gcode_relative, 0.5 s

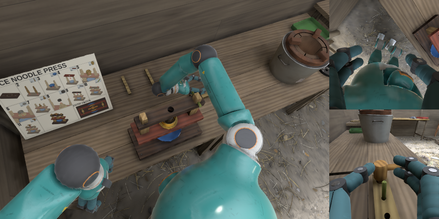R 366 -500 122, -53 -84 -11, -85 53 8, 30, tips 0 -24 146, 12 23 147, -12 23 147. L 292 148 402, 0 1 -100, 39 -92 -1, 71, tips 0 45 146, 12 -43 147, -12 -43 147. Base. Camera 156 127 1020, 25 -38 -89, -73 -68 9

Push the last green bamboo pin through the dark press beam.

T1 G91 G1 X-3.4 Y-4.6 Z-11.8 A-4.1 B-1.0 C-0.9 S30.1
T2 G91 G1 X0.0 Y0.0 Z0.0 A0.0 B0.0 C0.0 S71.0
